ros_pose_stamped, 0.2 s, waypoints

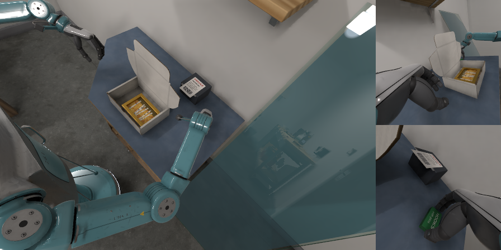R 693 -254 31, 0 0 -100, 97 22 0, 60, tips 15 9 124, 21 82 125, 4 85 125. L 505 258 143, -9 -52 -85, -82 52 -23, 29, tips 15 -25 124, 21 -69 125, 4 -69 125. Base. Camera 314 -395 735, 42 22 -88, 70 -69 16
right_pose: {position: {x: 0.6928, y: -0.2536, z: 0.0312}, orientation: {x: 0.623, y: 0.782, z: 0.002, w: 0.001}}
right_gripper: {position: 0.0598}
right_thumb: {thumb_x: 0.0154, thumb_y: 0.0088, thumb_z: 0.1244}
right_index: {index_x: 0.0210, index_y: 0.0821, index_z: 0.1250}
right_middle: {middle_x: 0.0042, middle_y: 0.0849, middle_z: 0.1254}
left_pose: {position: {x: 0.5052, y: 0.2580, z: 0.1430}, orientation: {x: 0.437, y: -0.857, z: 0.219, w: 0.164}}
left_gripper: {position: 0.0295}
left_thumb: {thumb_x: 0.0153, thumb_y: -0.0248, thumb_z: 0.1242}
left_index: {index_x: 0.0210, index_y: -0.0693, index_z: 0.1254}
left_middle: {middle_x: 0.0041, middle_y: -0.0693, middle_z: 0.1253}
base: {forward: 0.0000, left: 0.0000, turn_left: 0.000}

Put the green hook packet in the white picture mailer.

right_pose: {position: {x: 0.6917, y: -0.2534, z: 0.0196}, orientation: {x: 0.623, y: 0.782, z: 0.002, w: 0.002}}
right_gripper: {position: 0.0394}
right_thumb: {thumb_x: 0.0154, thumb_y: 0.0188, thumb_z: 0.1244}
right_index: {index_x: 0.0210, index_y: 0.0792, index_z: 0.1255}
right_middle: {middle_x: 0.0042, middle_y: 0.0766, middle_z: 0.1254}
left_pose: {position: {x: 0.5055, y: 0.2573, z: 0.1425}, orientation: {x: 0.432, y: -0.860, z: 0.217, w: 0.162}}
left_gripper: {position: 0.0288}
left_thumb: {thumb_x: 0.0146, thumb_y: -0.0253, thumb_z: 0.1242}
left_index: {index_x: 0.0210, index_y: -0.0685, index_z: 0.1253}
base: {forward: 0.0000, left: -0.0004, turn_left: 0.000}
